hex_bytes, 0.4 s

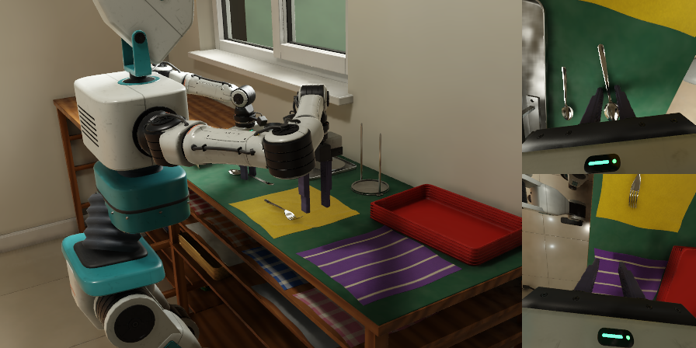R 101 580 1310, 0 100 0, 87 0 49, 46. L -77 684 1816, 0 100 1, -65 1 -76, 28. Base. Camera 702, -2 35 94, 100 5 0

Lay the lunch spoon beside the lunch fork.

800800800800800800A3F800800800800800800D32800800800
